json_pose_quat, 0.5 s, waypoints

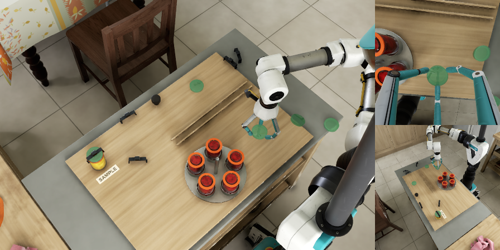R 398 -212 94, 0 0 -100, -42 -91 0, 52, tips 0 -32 199, 28 16 199, -29 17 199. Base. Camera 31 465 1461, 36 -32 -88, -67 -75 0
{"arm": {"position": [0.398, -0.212, 0.094], "rotation": [0.002, 0.976, -0.216, 0.000], "gripper": 0.052, "thumb": [0.000, -0.032, 0.199], "index": [0.028, 0.016, 0.199], "middle": [-0.029, 0.017, 0.199]}, "base": [0.000, 0.000, 0.000]}

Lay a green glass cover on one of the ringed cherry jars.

{"arm": {"position": [0.445, -0.098, 0.133], "rotation": [0.002, 0.954, -0.300, 0.002], "gripper": 0.038, "thumb": [0.000, -0.020, 0.196], "index": [0.013, 0.007, 0.195], "middle": [-0.012, 0.007, 0.195]}}
